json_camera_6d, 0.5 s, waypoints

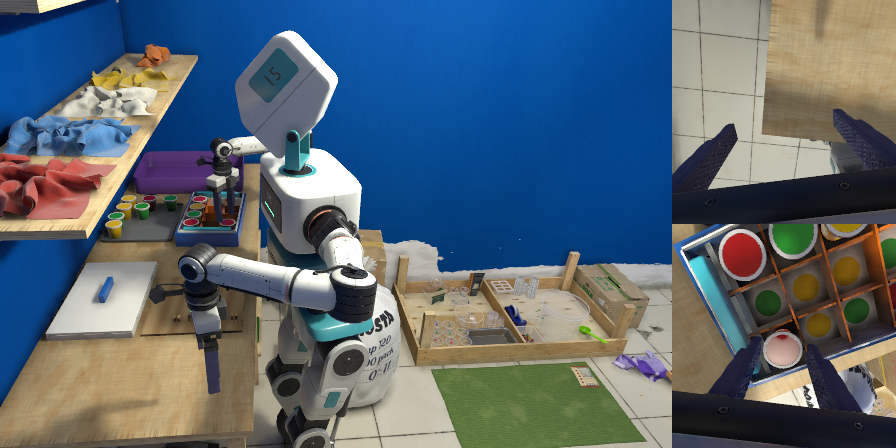R -406 -33 1862, -5 88 47, 44 -41 80, 60. L -274 302 1093, -5 88 47, -37 -45 81, 128. Base. Camera 956, 5 -88 -47
{"right": {"position": [-0.406, -0.033, 1.862], "rotation": [-0.898, -0.245, 0.366, 0.438, -0.406, 0.802], "gripper": 0.060}, "left": {"position": [-0.274, 0.302, 1.093], "rotation": [-0.928, 0.134, -0.347, -0.369, -0.454, 0.811], "gripper": 0.128}, "base": [0.000, 0.000, 0.000]}

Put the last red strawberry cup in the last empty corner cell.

{"right": {"position": [-0.525, -0.085, 1.908], "rotation": [-0.807, -0.389, 0.445, 0.577, -0.358, 0.734], "gripper": 0.069}, "left": {"position": [-0.275, 0.302, 1.093], "rotation": [-0.928, 0.135, -0.347, -0.369, -0.454, 0.811], "gripper": 0.128}, "base": [0.000, 0.000, 0.000]}
